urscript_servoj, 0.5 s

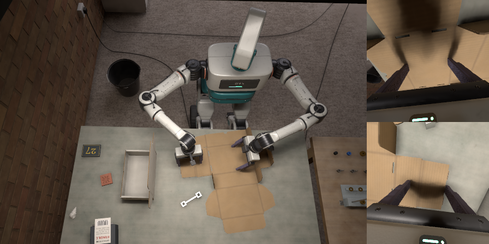R joints 97 53 -91 98 -88 86 -141, 509 -266 22, 13 6 -99, 11 -99 -5, 107. L joints 98 25 -95 92 -76 67 -19, 483 -8 18, 4 -37 -93, 99 11 0, 120. Torso joints 203. Base. Camera 895 -317 1518, -39 1 -92, 2 100 1
servoj([1.6991, 0.9305, -1.5889, 1.7057, -1.5284, 1.5078, -2.4669]) # right
rq_move(42) # right
servoj([1.7090, 0.4413, -1.6624, 1.6101, -1.3231, 1.1665, -0.3310]) # left
rq_move(15) # left
set_torso([0.203])
set_base([0.000, 0.000, 0.0000])

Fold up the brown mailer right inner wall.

servoj([1.7191, 0.9679, -1.4663, 1.6142, -1.2846, 1.5086, -2.5519]) # right
rq_move(45) # right
servoj([1.6894, 0.4357, -1.6779, 1.6084, -1.3415, 1.1469, -0.3333]) # left
